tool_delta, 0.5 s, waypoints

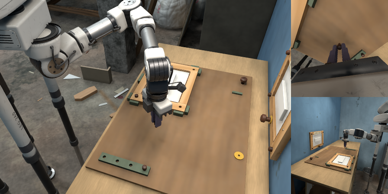R 27 648 577, 0 100 0, 52 0 -86, 14. Base. Camera 1594, -1 68 74, 100 2 0

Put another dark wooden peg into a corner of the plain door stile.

R633444503500500490486 B500500500
